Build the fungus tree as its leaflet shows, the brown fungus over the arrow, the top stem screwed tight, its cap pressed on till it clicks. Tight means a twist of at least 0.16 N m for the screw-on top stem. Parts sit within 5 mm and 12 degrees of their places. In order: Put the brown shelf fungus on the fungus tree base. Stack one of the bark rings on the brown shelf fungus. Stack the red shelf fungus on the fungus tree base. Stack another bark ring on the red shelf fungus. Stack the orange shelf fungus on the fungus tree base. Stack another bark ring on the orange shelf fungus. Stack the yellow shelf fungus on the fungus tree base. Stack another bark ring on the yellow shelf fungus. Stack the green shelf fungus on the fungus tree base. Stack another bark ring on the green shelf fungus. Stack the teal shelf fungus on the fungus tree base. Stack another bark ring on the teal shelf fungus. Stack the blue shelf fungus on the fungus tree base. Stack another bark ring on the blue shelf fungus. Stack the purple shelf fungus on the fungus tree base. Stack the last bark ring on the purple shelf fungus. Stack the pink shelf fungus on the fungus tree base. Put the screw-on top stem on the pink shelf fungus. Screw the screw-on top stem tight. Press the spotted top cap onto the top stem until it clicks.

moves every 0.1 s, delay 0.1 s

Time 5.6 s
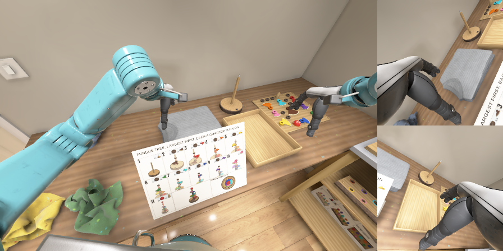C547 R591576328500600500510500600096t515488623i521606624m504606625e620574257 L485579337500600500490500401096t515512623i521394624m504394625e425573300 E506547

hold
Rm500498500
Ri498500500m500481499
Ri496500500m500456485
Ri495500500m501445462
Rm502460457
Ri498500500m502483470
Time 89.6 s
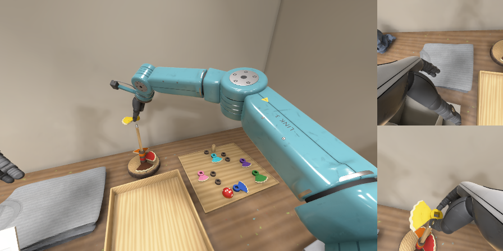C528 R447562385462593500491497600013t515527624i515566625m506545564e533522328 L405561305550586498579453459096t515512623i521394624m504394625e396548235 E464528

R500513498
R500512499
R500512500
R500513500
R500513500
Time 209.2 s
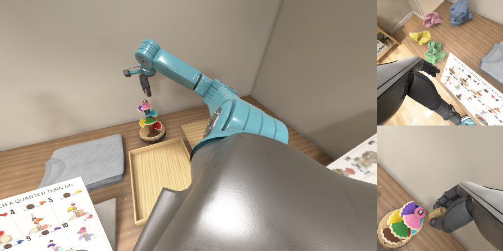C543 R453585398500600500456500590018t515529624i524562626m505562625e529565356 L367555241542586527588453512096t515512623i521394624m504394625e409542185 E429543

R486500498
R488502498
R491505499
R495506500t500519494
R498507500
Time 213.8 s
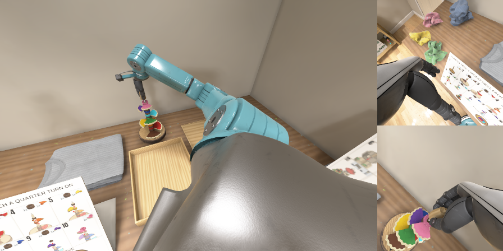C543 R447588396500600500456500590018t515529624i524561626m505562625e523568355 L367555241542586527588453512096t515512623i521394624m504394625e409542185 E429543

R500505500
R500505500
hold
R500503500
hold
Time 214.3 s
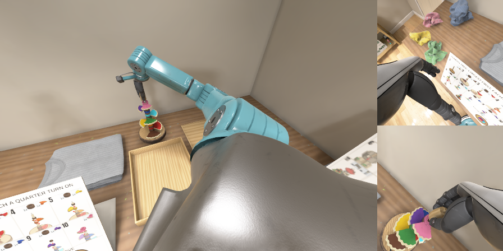C543 R447590397500600500456500590018t516529624i524561626m505562625e523568355 L367555241542586528588453512096t515512623i521394624m504394625e409542185 E429543

hold
R500499500
R500495500
R502495501
R503497501
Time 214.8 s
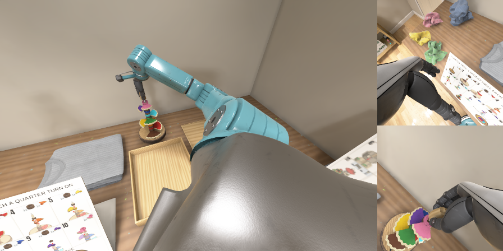C544 R447589397500600500456500590018t516529624i524561626m505562625e523568355 L367555241542586527588453512096t515512623i521394624m504394625e409542185 E429543

R503501501t501519494m501492497
R501503501
R500505500
R500505500
R500503500
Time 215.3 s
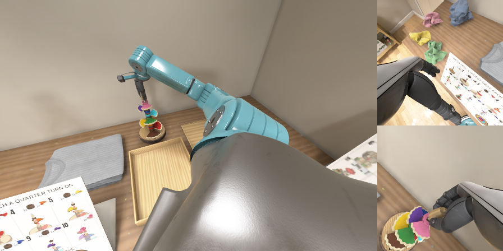C543 R448590397500600500456500590018t515529624i524561626m507562625e524568355 L367555241542586527588453512096t515512623i521394624m504394625e409542185 E429543

hold
hold
R500498500
R500495500
R500495499
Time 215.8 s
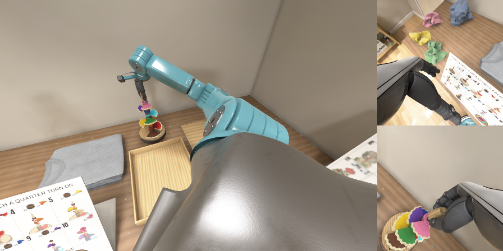C543 R448589397500600500456500590018t515529624i524561626m507562625e524568355 L367555241542586527588453512096t515512623i521394624m504394625e409542185 E429543

R500497498
R500500499
R500503500
R500506500
R500506500
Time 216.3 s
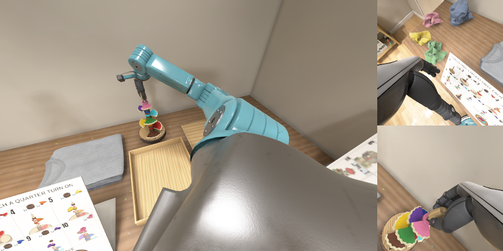C543 R448589397500600500456500590018t515529624i524561626m507562625e524568355 L367555241542586527588453512096t515512623i521394624m504394625e409542185 E429543

hold
hold
hold
R500503500
R500506500500501500500
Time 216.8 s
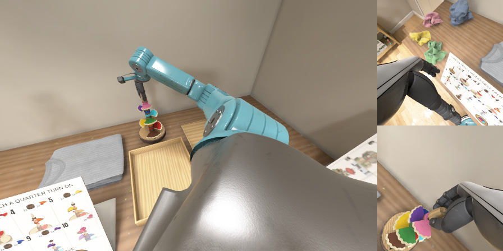C543 R448591397500600500456500590018t515529624i524561626m507562625e524569355 L367555241542586527588453512096t515512623i521394624m504394625e409542185 E429543

R500505500500509500500
R500502499500518500500
R499502500500528500500
R500502500500535500500
R500502500500539499500
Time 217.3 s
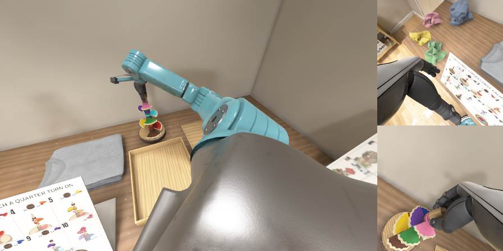C543 R448592397499600500485500599018t514529624i524561625m507562625e519571354 L367555241542586527588453512096t515512623i521394624m504394625e409542185 E429543

R500502500499539499500
R499502499499532500500e472491498
R498502498500525500500e489472509
R499502499500522499500e496460514
R501503500499523499500e494460511
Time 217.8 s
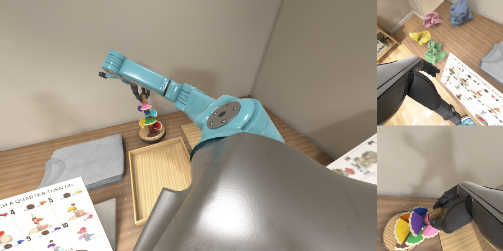C543 R447592397500600501542500591018t514529624i524561626m507563625e504567353 L366555241542586527588454512096t515512623i521394624m504394625e409542185 E429543

R501503500499525500500e488461507
R500503499499527500500e482467501
R500503499499530500500t504518494m499491496e475470496
R500503499499535500500e469473490
R500502499500534500500e467479487
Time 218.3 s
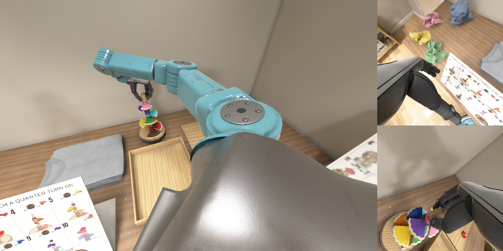C543 R448592397500600500580500560018t515529624i524561626m506562625e497548356 L366555241542586527588454512096t515512623i521394624m504394625e409542185 E429543

R499502499500528500500
R499501499500519500500t501510498i499494499m500496499e477493488
R499500499t499500500i500499500m501500500
Rt500499500i500501500m500501500
R499500500t500499500i500501500m500501500
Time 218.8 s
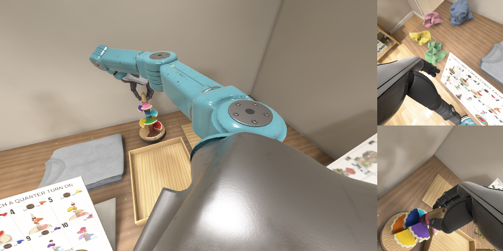C543 R448592397501600500596499528020t516527624i525562626m507563625e484541350 L367555241542586527588453512096t515512623i521394624m504394625e409542185 E429543

R500500500499494502500t500498500i499502500m500502500
R500500500498482504500t500497500i499502500m500503500
R501499501497468506500t500492500i500511499m500509500
R501499502495455508500t500494500i499512498m500511499
R500499503492448508500i500508499m500506500
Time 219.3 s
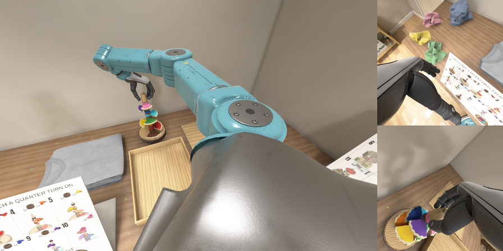C543 R448592397495600496581506558033t516522624i524570626m507570625e494540355 L367555241542586527588453512096t515512623i521394624m504394625e409542185 E429543

R499499503490446507500i500502500
R499500502489446505500i500499501e537496507
R498500502488446503500
R497500502488445501500
R497500502488445499500
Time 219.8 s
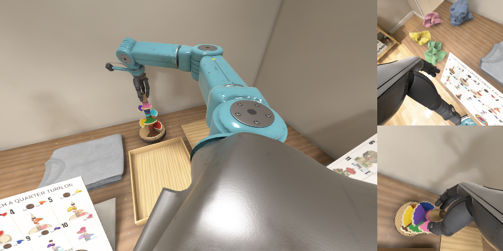C543 R448591397502596473497527596040t515519624i524574626m507574625e516539360 L367555241542586528588453512096t515512623i521394624m504394625e409542185 E429543

R496500500489446496500
R496500499492446495500
R496500497495445496500
R498500496498445498500e485498498
R499500496499445499500e487497497
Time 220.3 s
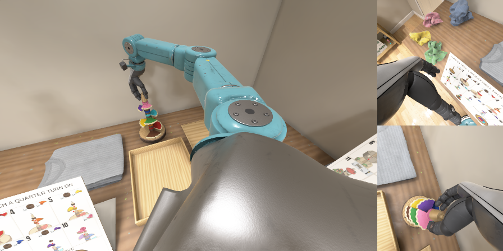C543 R447591396536591478422542547040t515519624i524574626m507574625e511540360 L367555241542586527588453512096t515512623i521394624m504394625e409542185 E429543

R500499496500445500500
R500500495500445500500
R501500495500445500500
R502500496500445500500
R503501496500445500500
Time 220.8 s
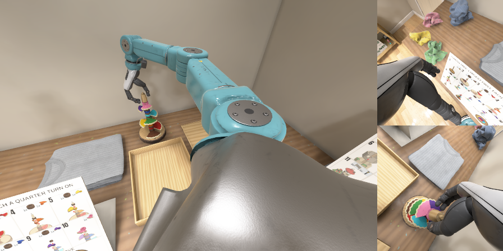C543 R447591396538591519419542460040t515519624i524574626m507574625e505540358 L367555241542586527588453512096t515512623i521394624m504394625e409542185 E429543

R504500497500445500500
R504500498500445499500e493498497
R505500499500445499500e496496498
R505500500500445500500e498497500
R505500501500445500500e502500500
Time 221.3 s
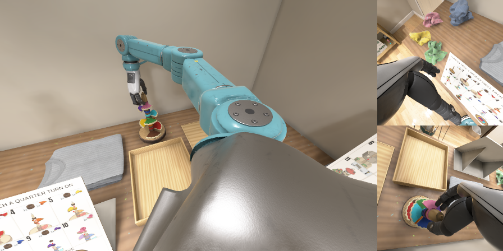C543 R448591395505591542490542410040t515519624i524574626m507574625e501540357 L367555241542586527588453512096t515512623i521394624m504394625e409542185 E429543

R505500501500445500500e502499502
R504500502500451499500e503497501
R502500502500461499500
R501500501500474500500
R501500500500488500500
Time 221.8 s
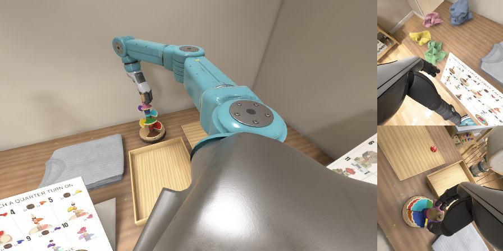C543 R449591396472591531561542433040t515519624i524574626m507574625e502539358 L367555241542586527588453512096t515512623i521394624m504394625e409542185 E429543

R500500501500497500500
hold
hold
Rt500505500i500494500m500495500
Rt500511500i500488500m500489500
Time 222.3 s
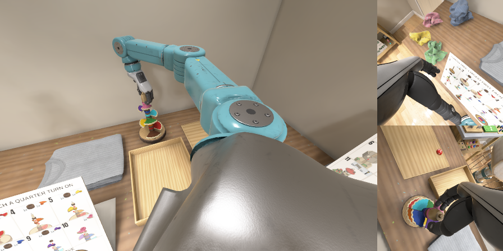C543 R449591396470591530565542437039t515520624i524574626m507574625e503539358 L367555241542586527588453512096t515512623i521394624m504394625e409542185 E429543

Rt500511500i500487499m500488500
Rt500510500i500493499m500489500
Rt500500499i500499500m500499500
R499501500500502500500t500508498i499496499m500497498
R498502500500512500500t501515495i499493498m499493496
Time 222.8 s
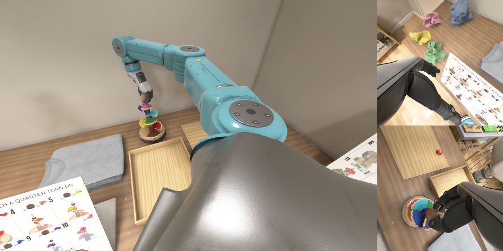C543 R449591396470591530565542436024t515526625i524564626m507565626e503539358 L367555241542586527588453512096t515512623i521394624m504394625e409542185 E429543

R498503499500524501500t502520494i498491497m499491496
R497503498501538501500
R496503498500549500500t502520494i498491497m500489496
R495502499500554500500m500490496
R495502500500555500500i499492498
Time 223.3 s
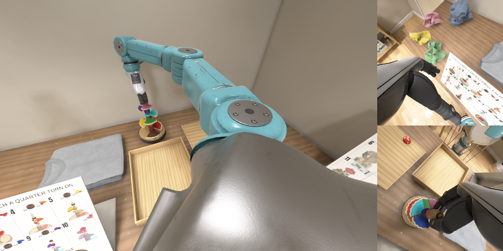C543 R448591396492591541516542411022t515527624i523562625m506565625e501540358 L367555241542586527588453512096t515512623i521394624m504394625e409542185 E429543

R495502501500555500500e501499500
R495502502500555500500e503498501
R496502503501555500500e506500503
R497502503501554500500e509501504
R497502504501554500500
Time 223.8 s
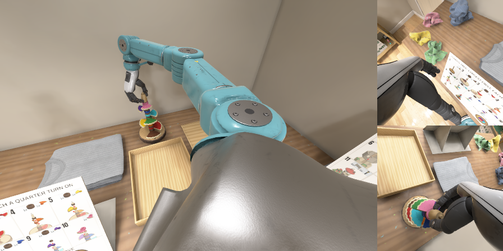C543 R447591396531591529434542437022t514526624i524561625m506565625e501540358 L367555241542586527588453512096t515512623i521394624m504394625e409542185 E429543

R498502505500555500500
R499502505500555500500
R501502505501555500500
R502502504501555500500e515497504
R502502504500555500500t505521494
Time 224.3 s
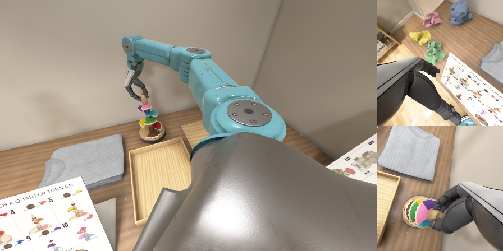C543 R447591397541591491412542521021t513526624i524561625m506565625e507540359 L367555241542586527588453512096t515512623i521394624m504394625e409542185 E429543

R503503504500554500500
R504503503500554499500
R504502502500555499500
R504502501500555499500
R505503500500555500500e502497501
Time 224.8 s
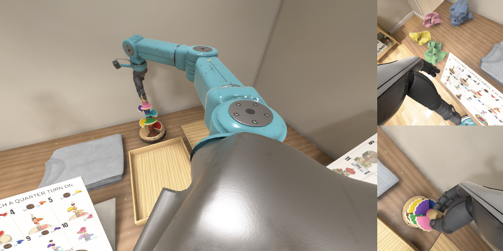C543 R447591397514591461468542585021t514527624i524561625m506565625e512539360 L367555241542586527588453512096t515512623i521394624m504394625e409542185 E429543

R505503499499555500500
R505503498499555500500t506521494
R504503497499554499500
R503502496499554499500
R502502496499555499500
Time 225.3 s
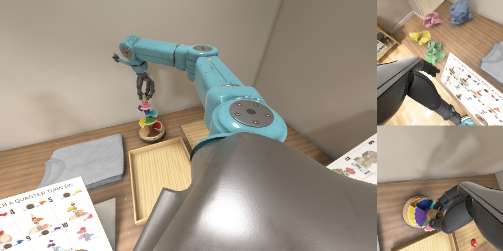C543 R449591398475591466553542573022t515527624i524562625m506565625e512539360 L367555241542586527588453512096t515512623i521394624m504394625e409542185 E429543

R501503495500555500500e489499499
R501503495500553500500
R500503496499544500500
R500502498499534500500t503516495i499494498m499492497
R499501499500519500500t501506499i500498499m500497499
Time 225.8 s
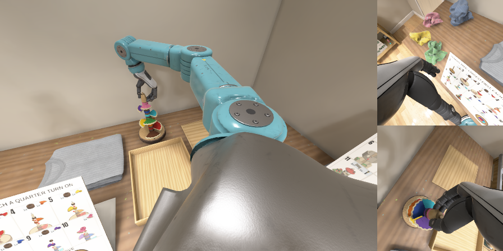C543 R449591397458591498590542504022t515527624i524562625m506565625e508539359 L367555241542586528588453512096t515512623i521394624m504394625e409542185 E429543

R499500500500507500500t500499500i500501500m500501500
Rt500498500i500501500m500501500
R500501501499498500500t500498500i500501500m500502500
R500501501500488500500t500498500i500502500m500502500
R500500502500476500500t500495500i500507500m500506500
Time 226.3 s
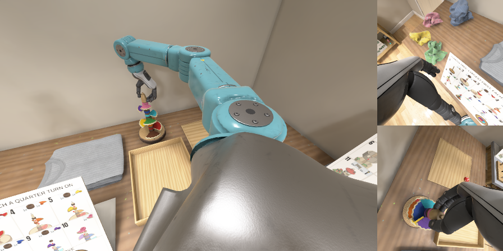C543 R449591396458591501591542497026t515524624i524564625m506567625e507539359 L367555241542586527588453512096t515512623i521394624m504394625e409542185 E429543

R499500504500462500500t500495500i500512500m500508500
R498500504500452500500i500508500m500505500
R498500504500448500500e511497501
R497500504500447500500e509496501
R496499503500446500500
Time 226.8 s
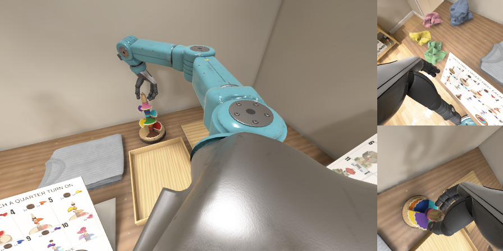C543 R448591397469591472567542561040t515520624i524574625m506574625e510539360 L367555241542586527588453512096t515512623i521394624m504394625e409542185 E429543

R496500502500446500500
R496500501500447500500
R496500500500447500500
R496500499500447500500
R496500498500446500500
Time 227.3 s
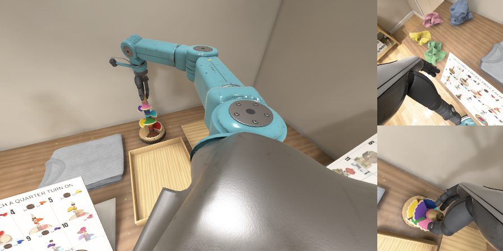C543 R448591397506591458487542590040t515519624i524574625m506574625e512539360 L367555241542586527588453512096t515512623i521394624m504394625e409542185 E429543

R496500497500446500500e496498500
R496500497499447500500e494499498
R497500497500447500500e491501499
R498501496500446500500
R499500495500446500500
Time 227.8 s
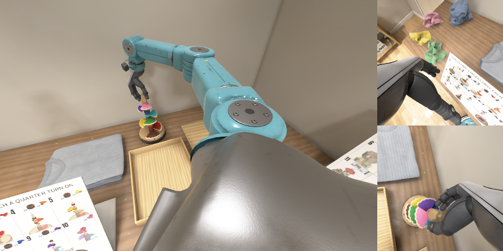C543 R447592397538591482419542540040t515519624i524574625m506574625e510540359 L367555241542586527588453512096t515512623i521394624m504394625e409542185 E429543

R500500495500447500500
R501500496500447500500
R501500496500446500500e489498497
R502500496500446499500e488497497
R503499496500447499500e488498498
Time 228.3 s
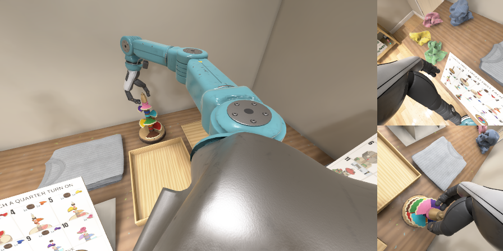C543 R447592396536591521421542455040t515519624i524574625m506574625e504540358 L367555241542586527588453512096t515512623i521394624m504394625e409542185 E429543

R504500497500447500500e492499499
R504500498500446500500
R505500499500446500500
R505500500500447499500
R505501501500447499500
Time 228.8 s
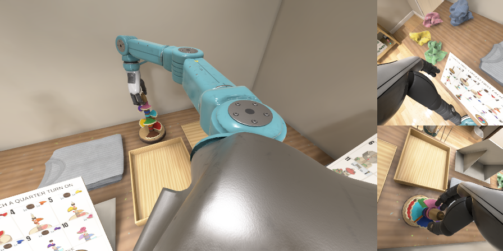C543 R448591395503591542493542410040t515519624i524574625m506574625e501540358 L367555241542586527588453512096t515512623i521394624m504394625e409542185 E429543

R504501501500448500500
R503500502500456500500
R502500502500467499500
R501500501500482499500e500496500
R500500500500494500500
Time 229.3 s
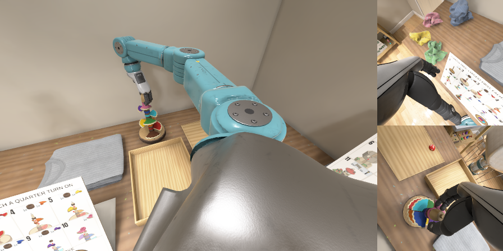C543 R449591396473591533558542430040t515519624i524574625m506574625e502540358 L367555241542586527588453512096t515512623i521394624m504394625e409542185 E429543

hold
hold
Rt500504500i500497500m500497500
Rt500509500i500492500m500492500
Rt500512500i500488500m500488500
Rt500512500i499488500m500488500
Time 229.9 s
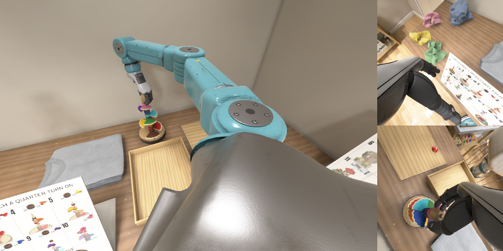C543 R449592396472591532559542432033t515523624i524571625m506571625e503539358 L367555241542586527588453512096t515512623i521394624m504394625e409542185 E429543

Rt500503499i499499499m500499499
R499501501500502500500t501510497i499499499m500496497
R499502500500512500500t502518494i499496498m500492496
R498503499500524500500t501512496i499496498m500493497
R497503498500538500500t501513496i499496498m500492497
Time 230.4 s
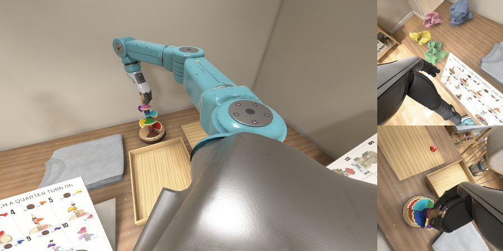C543 R449592396475591534554542427022t515529624i524565625m506568625e502539358 L367555241542586527588453512096t515512623i521394624m504394625e409542185 E429543

R496502499500549500500t501515495i499496499m500492497
R495502500500554500500t502517495i499495499m500491497
R494502500501555500500
R494502501501555500500e503499501
R495502503501555500500t501517495e507498501
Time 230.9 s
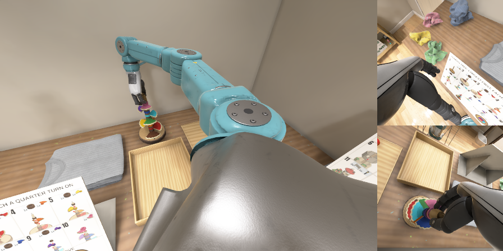C543 R448592396509591541482542411022t515528624i523564624m507567625e500541357 L366555241542586528588453512096t515512623i521394624m504394625e409542185 E429543

R496502504501555500500e509499502
R496502505501554500500e510500502
R497502505500554501500e510500504
R498502506500555501500e514500503
R499502506501555500500
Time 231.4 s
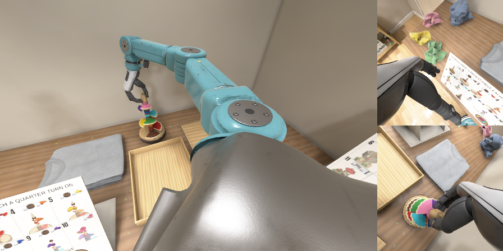C543 R447592396539591515416542466022t515528624i524564624m507567625e504540358 L367555241542586528588453512096t515512623i521394624m504394625e409542185 E429543

R500502506501555499500
R501502506500555500500
R502502505500555500500
R503502505500555499500
R504502504500555499500e507497501
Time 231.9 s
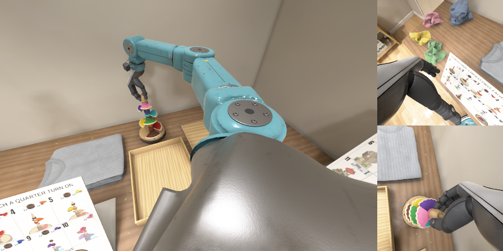C543 R447592397534591475425542551022t515528624i523564624m507567625e510540360 L367555241542586528588453512096t515512623i521394624m504394625e409542185 E429543

R505502504501555499500e505496501
R506502503500555500500e504498501
R506502502500555500500e503500500
R506502501500555499500e500500499
R505502500500555499500e496500499
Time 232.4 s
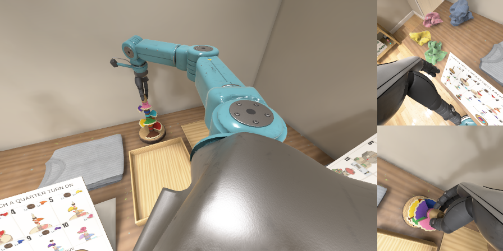C543 R448592397498591458502542591022t515528624i523564624m507567625e513539360 L367555241542586528588453512096t515512623i521394624m504394625e409542185 E429543

R505502499500554500500e494500500
R505502498499554500500e493501499
R504502497499555500500e491501499
R503502496500555499500e490501498
R502502496500553499500e489502498
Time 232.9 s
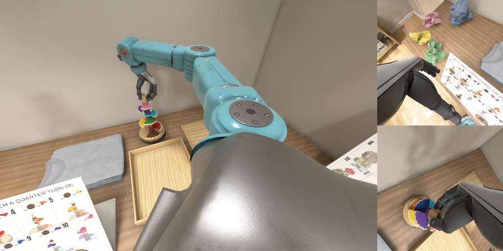C543 R448592397463590478577543548022t514528624i523563624m506567625e510539360 L367555241542586528588454512096t515512623i521394624m504394625e409542185 E429543

R501502496499545500500e491501498
R501502497499534500500t501513496i500497499m499493498
R501501499500519500500t500505499i500499500m500498499
R501500499t500499500i500501500m500501500
Ri500502500m500502500
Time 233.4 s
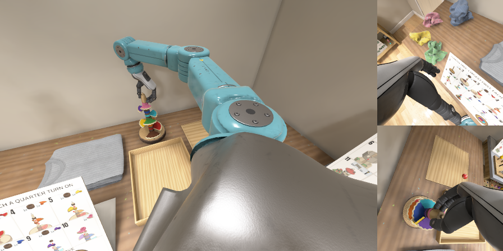C543 R449592396458591506590542487022t514528624i524563624m506567625e506539359 L367555241542586527588453512096t515512623i521394624m504394625e409542185 E429543

R501500500499498500500t501499500i500502500m500503500
R500500501499488500500t500498500i500503500m500503500
R500499502500476500500t500495500i500506500m500506500
R500499503500464501500t500493500i500507501
R499500504500454501500t501495500m500503500
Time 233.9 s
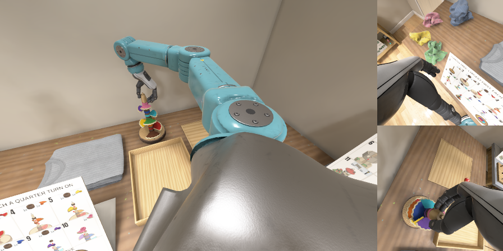C543 R449592396458591499591542502031t514524624i524568625m506571625e507539359 L367555241542586527588453512096t515512623i521394624m504394625e409542185 E429543

R497500504500449500500t501498500i500503500
R497500504500449500500i500502500
R496500503500449500500e507497501
R496500502500448500500e506496501
R496499502500448500500
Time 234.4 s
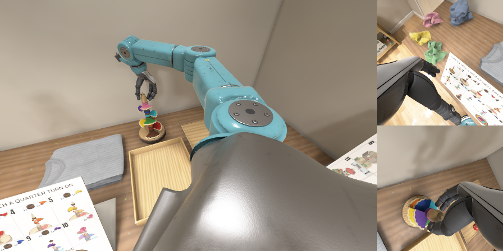C543 R448592397474591467556542571040t515519624i524574625m506574625e511539360 L367555241542586527588453512096t515512623i521394624m504394625e409542185 E429543

R496500501500449500500
R496500500500449500500
R496500499500449501500
R496500498500448501500
R496500497500448500500
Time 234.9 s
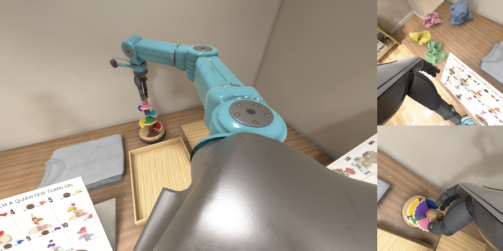C543 R448592397511591459476542587040t515519624i524574625m506574625e512539360 L367555241542586527588453512096t515512623i521394624m504394625e409542185 E429543

R496500497500449500500e493498499
R497500497500449500500
R499500496500448500500
R500501495500448500500
R500500496500449500500
